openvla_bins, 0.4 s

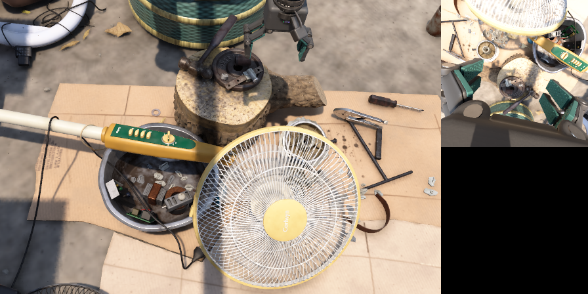R 122 -218 1029, -10 52 85, -100 -3 -9, 112. Camera 1250, 8 -51 -86

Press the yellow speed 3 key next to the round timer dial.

60 142 135 102 122 138 255
